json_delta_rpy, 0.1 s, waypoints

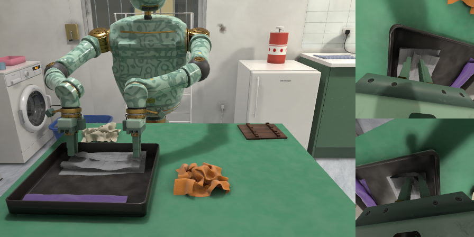R 635 -188 36, 22 0 -97, -97 -4 -22, 20. L 632 37 37, 24 1 -97, 97 4 24, 20. Base. Camera 1457 238 479, -93 -7 -36, -7 100 -1

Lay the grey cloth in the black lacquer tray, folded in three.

{"right": {"position": {"x": -2.4, "y": -0.3, "z": -0.2}, "rotation": {"roll": 0.0, "pitch": 0.1, "yaw": 0.0}, "grip": 0.20}, "left": {"position": {"x": -2.6, "y": 0.3, "z": -0.3}, "rotation": {"roll": 0.1, "pitch": 0.1, "yaw": 0.0}, "grip": 0.21}, "base": {"forward": 0.0, "left": -0.3, "turn_left": 0.0}}
